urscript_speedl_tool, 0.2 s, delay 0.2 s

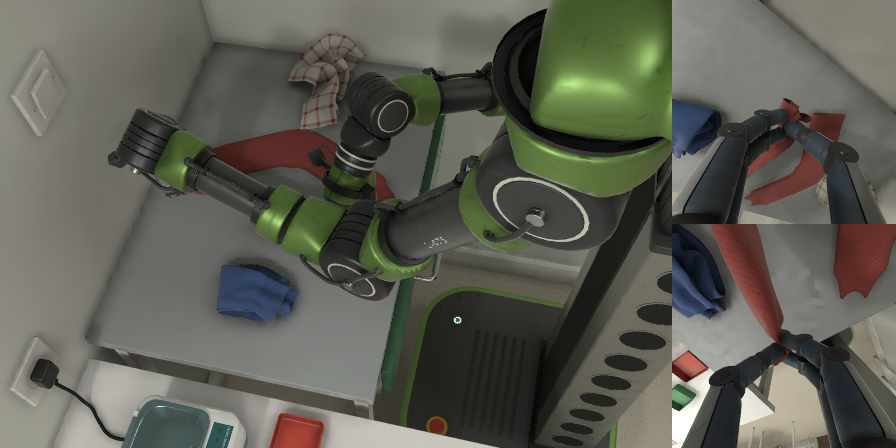R -45 1018 609, -1 100 -5, 66 4 75, 0, tips 0 -9 145, 12 3 146, -12 4 146. L -339 1018 708, -3 100 6, -25 -7 97, 0, tips 0 9 145, 12 -4 147, -12 -4 146. Base. Camera 1277, -6 85 52, 100 7 0

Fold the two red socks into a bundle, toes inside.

speedl(in_tool([0.113, 0.194, -0.037, -0.06, 0.01, 0.01]), a=5) # right
rq_move(255) # right
set_thumb([0.000, 0.000, 0.000]) # right
set_index([0.000, 0.000, 0.000]) # right
set_middle([0.000, 0.000, 0.000]) # right
speedl(in_tool([-0.102, 0.186, -0.015, 0.00, 0.05, -0.06]), a=5) # left
rq_move(255) # left
set_thumb([0.000, 0.000, 0.000]) # left
set_index([0.000, 0.000, 0.000]) # left
set_middle([0.000, 0.000, 0.000]) # left
set_base([0.000, 0.000, 0.00])
